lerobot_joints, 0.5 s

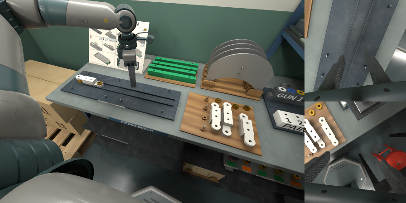R joints 129 53 -90 125 -58 106 -73, 420 -281 312, 7 -10 -99, -54 -84 4, 128. L joints 120 56 -117 116 -76 82 -2, 528 330 122, 0 1 -100, -83 -56 0, 52. Torso joints 549. Base. Head 26 48. Camera 125 35 513, 61 29 -74, 43 -90 0
{"right_j1.pos": 128.9, "right_j2.pos": 53.5, "right_j3.pos": -89.6, "right_j4.pos": 124.6, "right_j5.pos": -58.3, "right_j6.pos": 106.3, "right_j7.pos": -73.4, "right_grip.pos": 100, "left_j1.pos": 120.1, "left_j2.pos": 56.5, "left_j3.pos": -117.1, "left_j4.pos": 115.7, "left_j5.pos": -76.4, "left_j6.pos": 82.2, "left_j7.pos": -1.9, "left_grip.pos": 41, "t1.pos": 548.7, "forward.pos": 0.0, "left.pos": 0.0, "turn_left.pos": 0.0, "pan.pos": 25.7, "tilt.pos": 47.6}

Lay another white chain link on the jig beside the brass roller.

{"right_j1.pos": 128.9, "right_j2.pos": 53.5, "right_j3.pos": -89.6, "right_j4.pos": 124.6, "right_j5.pos": -58.3, "right_j6.pos": 106.3, "right_j7.pos": -73.4, "right_grip.pos": 100, "left_j1.pos": 118.9, "left_j2.pos": 34.6, "left_j3.pos": -114.0, "left_j4.pos": 113.6, "left_j5.pos": -70.5, "left_j6.pos": 75.0, "left_j7.pos": 35.2, "left_grip.pos": 41, "t1.pos": 548.7, "forward.pos": 0.0, "left.pos": 0.0, "turn_left.pos": 0.0, "pan.pos": 25.7, "tilt.pos": 47.6}
